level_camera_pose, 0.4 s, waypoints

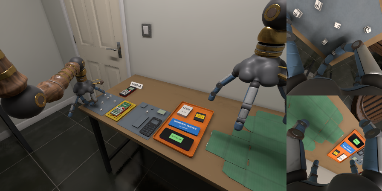R 333 313 397, 0 100 0, -78 0 63, 195, tips 0 -110 179, 109 0 179, 0 109 179, -109 0 179. L -387 548 787, 0 100 0, 88 0 -47, 17, tips 0 18 163, 146 0 158, 0 -18 163, -146 0 157. Base. Camera 1358, -3 53 85, 100 5 0
R583578349500600500422500563195t500500500i500500500m500500500r500500500 L403637447500600500588500453017t500500500i500500500m500500500r500500500 B500500500

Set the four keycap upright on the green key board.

L403637447500600501587500452003t500492500m500507500
